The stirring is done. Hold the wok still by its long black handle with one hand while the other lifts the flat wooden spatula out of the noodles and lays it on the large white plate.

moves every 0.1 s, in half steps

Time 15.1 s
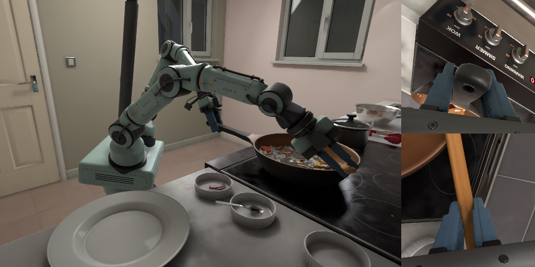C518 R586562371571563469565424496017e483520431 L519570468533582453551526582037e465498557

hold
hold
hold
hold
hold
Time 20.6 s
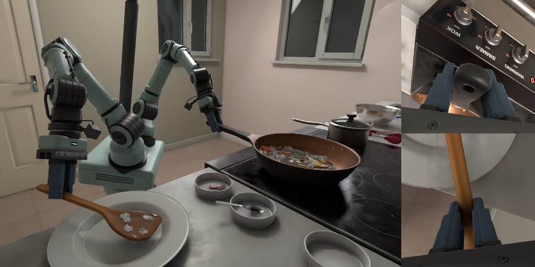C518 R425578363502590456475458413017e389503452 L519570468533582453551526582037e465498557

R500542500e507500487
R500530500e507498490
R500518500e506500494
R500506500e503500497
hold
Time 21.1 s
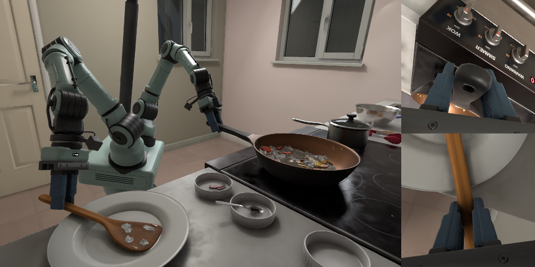C518 R425583363502590456475458413017e390503450 L519570468533582453551526582037e465498557

hold
hold
R500500500499500501521
hold
hold
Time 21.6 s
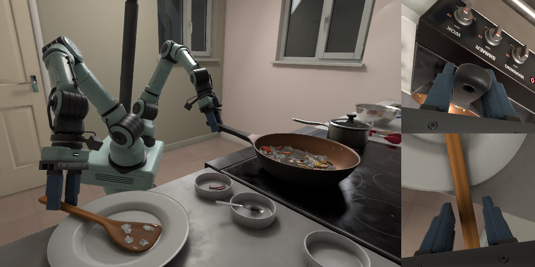C518 R424583363501589455476457413038e391502450 L519570468533582453551526582037e465498557

hold
L500500500500500500533
R500494503
R500484508
R499460518 L497496503
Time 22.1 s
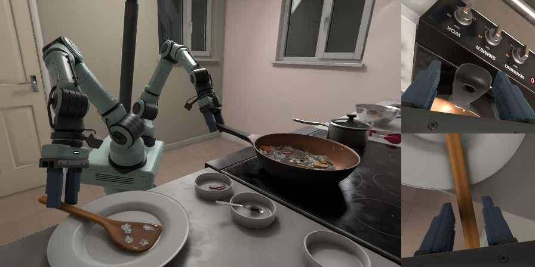C518 R424582364501589455475457413038e390502451 L519570468533582454551526582070e465498557

R499436527501500499522e476506538 L494488508
R497416534e472508545 L487470518
R497406534500500500540e476508544 L482452527
R499406533500500500534e486506540 L476436535
R499414527e493504530 L472432540500500500524
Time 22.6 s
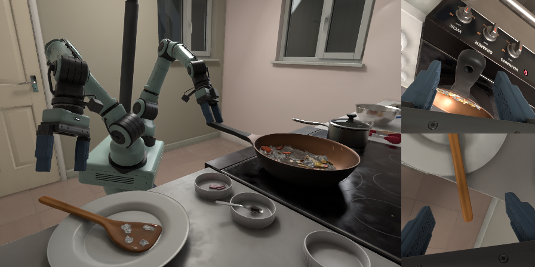C518 R424562371502589455475457413094e385504461 L516561474533582453551526582070e460496563

R499440518e496502518 L472432540
R499464510e500500508 L475438537
R501486504e501500501 L483454525
Re501500499 L490474516
L496488504
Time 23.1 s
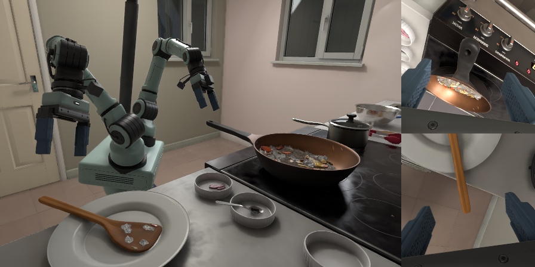C518 R424556373502590456475458413094e385504464 L511550480533582453551526582094e452494570

hold
R501500499
L500500500
hold
hold
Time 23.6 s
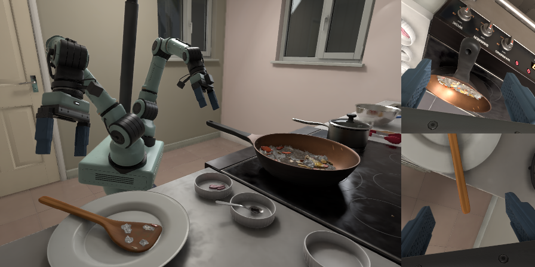C518 R424556373502590456475457413094e385504463 L511550480533582453551526582094e452494570

hold
hold
hold
hold
hold
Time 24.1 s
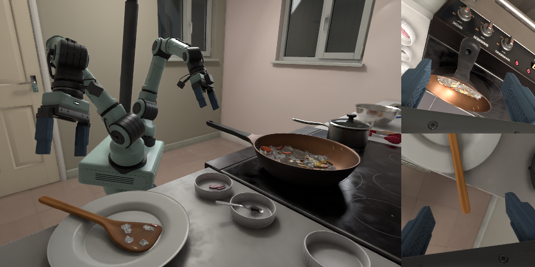C518 R424556373502590456475457413094e385504463 L511550480533582453551526582094e452494570

hold
hold
hold
hold
hold
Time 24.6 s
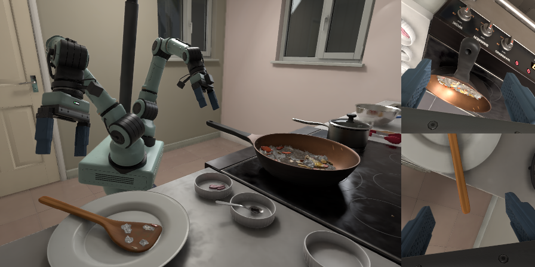C518 R424556373502590456475457413094e385504463 L511550480533582453551526582094e452494570

done
